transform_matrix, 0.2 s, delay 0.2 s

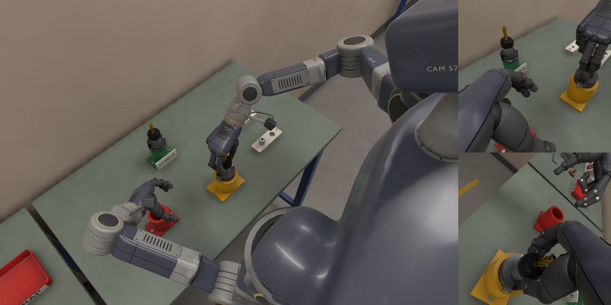R 441 -21 148, 0 0 -100, -3 100 0, 35, tips 14 23 124, 23 73 125, 6 73 125, -10 43 56, -22 42 51. L 443 194 183, -28 -50 -82, -87 50 -1, 81, tips 15 1 124, 23 -95 126, 6 -94 126, -10 -41 66, -22 -39 59. Base. Camera 56 350 962, 40 -40 -82, -72 -69 -1
right matrix: -0.999 -0.033 0.002 0.441 -0.033 0.999 -0.004 -0.021 -0.002 -0.004 -1.000 0.148; gripper: 0.035; thumb: 0.014 0.023 0.124; index: 0.023 0.073 0.125; middle: 0.006 0.073 0.125; ring: -0.010 0.043 0.056; little: -0.022 0.042 0.051
left matrix: -0.414 -0.867 -0.278 0.443 -0.709 0.499 -0.498 0.194 0.571 -0.009 -0.821 0.183; gripper: 0.081; thumb: 0.015 0.001 0.124; index: 0.023 -0.095 0.126; middle: 0.006 -0.094 0.126; ring: -0.010 -0.041 0.066; little: -0.022 -0.039 0.059
base: 0.000 0.000 0.000

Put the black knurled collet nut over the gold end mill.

right matrix: -0.830 0.557 0.000 0.440 0.557 0.830 0.002 -0.020 0.001 0.001 -1.000 0.146; gripper: 0.020; thumb: 0.018 0.038 0.121; index: 0.023 0.067 0.124; middle: 0.006 0.067 0.123; little: -0.021 0.041 0.051
left index: 0.023 -0.095 0.125
